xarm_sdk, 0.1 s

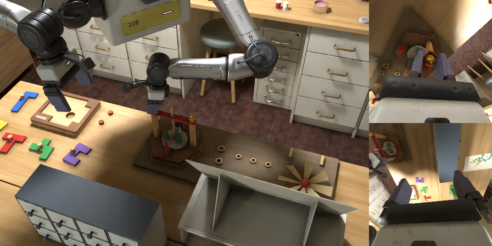R 389 -343 525, 18 12 -98, 66 -75 3, 94. L 197 -83 196, -8 -22 -97, -94 34 0, 31. Base. Camera 1169 -419 1149, -63 30 -72, 47 88 -5
right.set_servo_cartesian([389.3, -343.0, 525.0, 178.1, -12.2, 42.1])
right.set_gripper_position(850)
left.set_servo_cartesian([197.5, -83.5, 195.6, -179.9, -13.7, -109.9])
left.set_gripper_position(281)
base.move(0.0, 0.0, 0.0)

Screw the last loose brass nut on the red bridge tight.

right.set_servo_cartesian([389.3, -343.1, 525.2, 178.1, -12.2, 42.1])
left.set_servo_cartesian([198.5, -81.8, 193.7, -179.8, -4.4, -109.9])
